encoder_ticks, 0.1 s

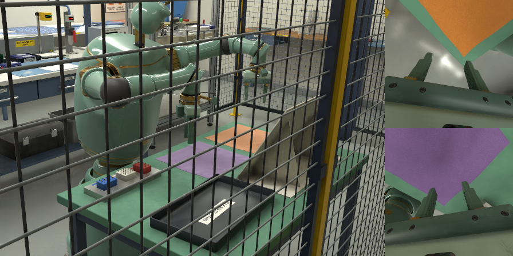R joints 116 45 -92 121 135 -111 72, 455 -171 93, -1 -1 -100, 65 -76 0, 51. L joints 128 60 -103 107 140 -114 18, 512 315 126, -1 0 -100, -91 -42 0, 65. Torso joints 179. Base. Camera 1130 -1452 615, -43 84 -32, 88 47 3
3365,2560,1004,3427,3580,781,2863,51,3505,2735,878,3261,3635,751,2248,65,179,0,0,2048

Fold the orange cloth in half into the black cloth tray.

3355,2441,1018,3349,3574,780,2809,47,3471,2709,903,3240,3614,759,2157,56,179,0,0,2048
